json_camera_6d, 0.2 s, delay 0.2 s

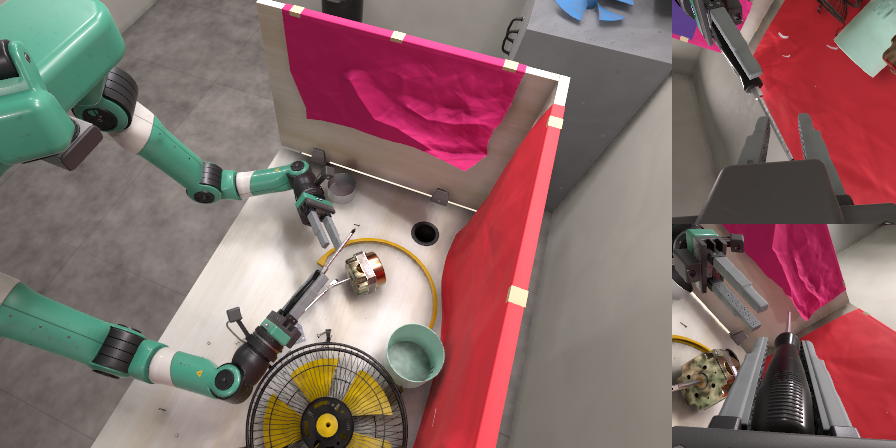R -36 110 823, 62 -73 30, 40 -4 -92, 32. L -10 42 883, 32 67 -67, 75 25 61, 28. Base. Camera 1714, 0 -50 -86
{"right": {"position": [-0.036, 0.110, 0.823], "rotation": [-0.679, -0.684, -0.267, 0.398, -0.037, -0.917], "gripper": 0.032}, "left": {"position": [-0.010, 0.042, 0.883], "rotation": [-0.576, 0.702, 0.419, 0.750, 0.251, 0.612], "gripper": 0.028}, "base": [0.000, 0.000, 0.000]}

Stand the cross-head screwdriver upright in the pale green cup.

{"right": {"position": [-0.036, 0.110, 0.823], "rotation": [-0.679, -0.684, -0.267, 0.398, -0.037, -0.917], "gripper": 0.022}, "left": {"position": [-0.007, 0.061, 0.843], "rotation": [-0.801, 0.592, 0.085, 0.498, 0.581, 0.644], "gripper": 0.028}, "base": [0.000, 0.000, 0.000]}
